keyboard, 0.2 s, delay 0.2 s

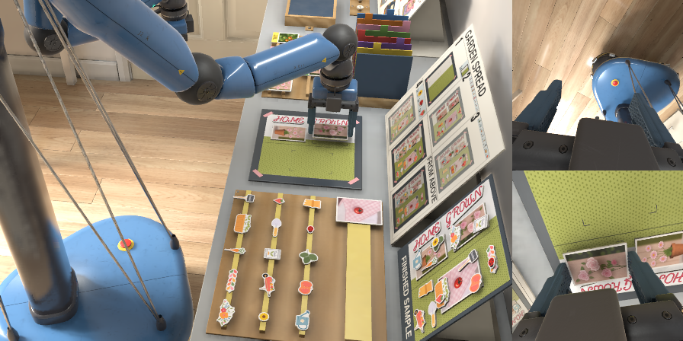R 171 917 1164, 0 100 -1, -99 0 12, 79. L -205 915 1457, 0 100 0, 23 0 -97, 94. Base. Camera 953, 0 67 74, 100 0 0

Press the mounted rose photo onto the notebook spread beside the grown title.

R> x8
